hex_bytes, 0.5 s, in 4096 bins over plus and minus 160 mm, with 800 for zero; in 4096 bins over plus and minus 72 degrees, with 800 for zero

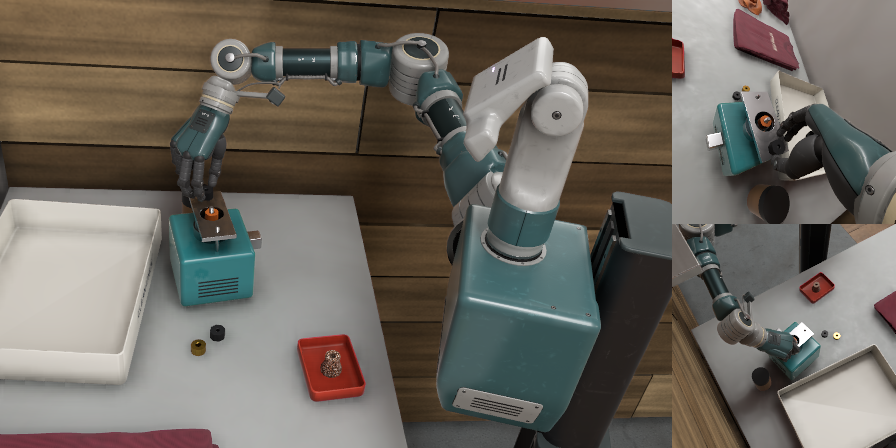R -150 780 1133, 1 100 -1, -46 -1 -89, 30, tips 15 24 124, 24 69 126, 6 70 126, -10 41 66, -22 39 59. Base. Camera 953, 6 59 80, 99 -11 0

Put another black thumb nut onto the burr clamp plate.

88689F69A8087F757CA0B7F87E17FF800813800800814800800800800800800800800800800
